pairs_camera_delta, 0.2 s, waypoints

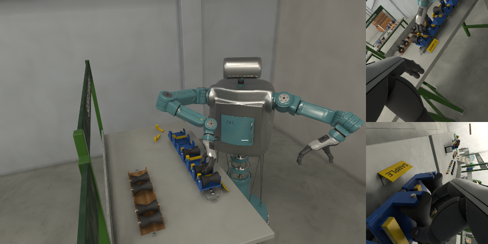R 103 234 1299, -45 87 19, 35 37 -86, 36, tips 15 21 124, 21 72 125, 4 72 126. L 581 175 1128, 5 91 42, 100 -3 -6, 96, tips 15 22 118, 21 -115 119, 5 -115 120. Base. Camera 849, -5 -91 -42

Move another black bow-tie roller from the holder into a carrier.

R: position x=+0 y=-8 z=-4 grip=+1 thumb thumb_x=+0 thumb_y=-1 thumb_z=+0 index index_x=+0 index_y=+0 index_z=+0 middle middle_x=+0 middle_y=+0 middle_z=+0 | L: position x=+0 y=+0 z=+0 thumb thumb_x=+0 thumb_y=+0 thumb_z=+0 index index_x=+0 index_y=+0 index_z=+0
